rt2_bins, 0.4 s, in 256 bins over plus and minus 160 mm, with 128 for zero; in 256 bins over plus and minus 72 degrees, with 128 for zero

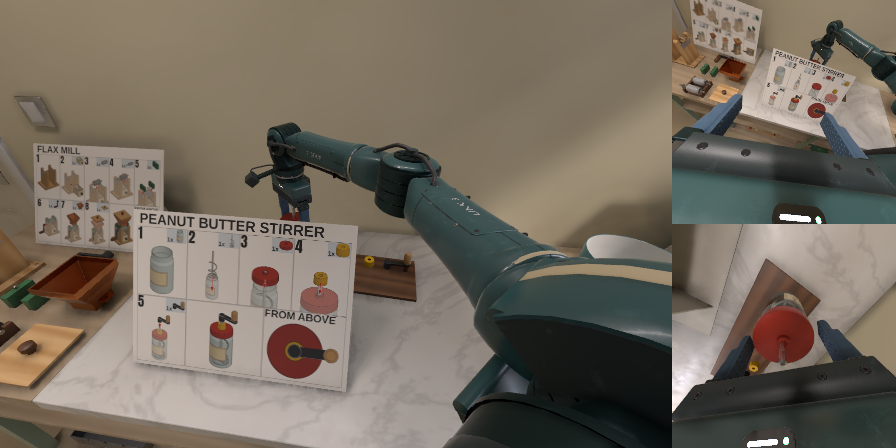R 628 -326 142, -1 -1 -100, 100 -3 -1, 89. L 314 206 458, 65 -55 -52, -64 -77 2, 110. Base. Head -37 35. Camera 100 -53 538, 65 -50 -57, -61 -79 0

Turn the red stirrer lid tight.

0 128 128 128 128 128 128 111 128 128 128 128 128 128 0 128 128 128 128 128
